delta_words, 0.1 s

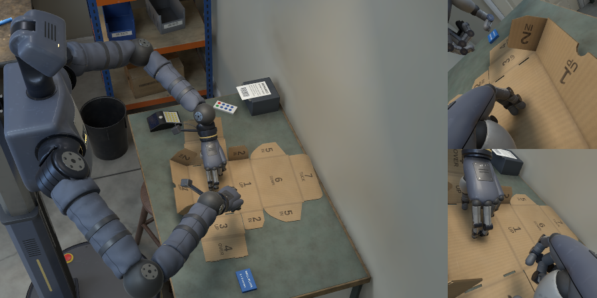R -10 1457 1089, -12 98 16, 62 -5 78, 28, tips 16 17 107, 16 77 108, 6 43 74, -10 40 66, -21 39 60. L -51 1527 1274, 1 100 0, -26 1 97, 78, tips 15 1 124, 24 -93 125, 7 -91 124, -10 -41 64, -22 -39 58. Base. Camera 1543, 0 74 68, 100 0 0

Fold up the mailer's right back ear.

R right 35 down 19 near 6 tipnear 1 ccw 9 tipright 3t500500500i500500500m500500500r500500500l500500500 L left 2 down 12 away 3 tipleft 1 close 2t500497501i500501501m500499501r500500499l500500500
